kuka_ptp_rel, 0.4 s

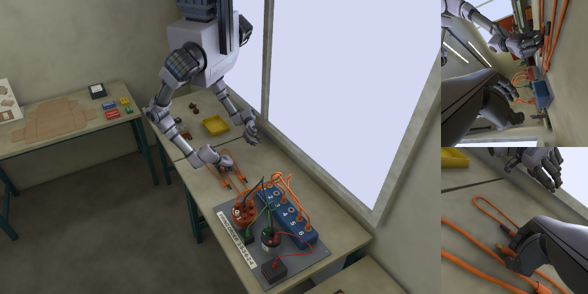R joints -42 -2 90 -133 46 84, 92 -66 836, -9 2 -100, 45 89 -2, 18, tips 17 28 123, 22 61 125, 5 60 125, -11 40 66, -27 37 60. L joints -38 4 74 -58 70 -34, 199 118 944, 90 -34 -27, 25 92 -31, 30, tips 15 -24 124, 23 -70 125, 5 -70 125, -11 -40 66, -27 -38 60. Torso joints 759. Base. Camera 769 -1034 1983, -45 63 -64, 84 54 -6

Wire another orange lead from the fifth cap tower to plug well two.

R: PTP_REL {A1 -0.02, A2 0.16, A3 0.08, A4 0.09, A5 0.04, A6 0.08}
R: GRIP(13.8)
R: SET_thumb({thumb_x 0.0, thumb_y -1.3, thumb_z 0.5})
R: SET_index({index_x -0.5, index_y -6.0, index_z 0.1})
R: SET_middle({middle_x 0.0, middle_y -6.5, middle_z 0.1})
L: PTP_REL {A1 -0.03, A2 -0.05, A3 0.05, A4 -0.04, A5 -0.01, A6 0.02}
L: GRIP(30.7)
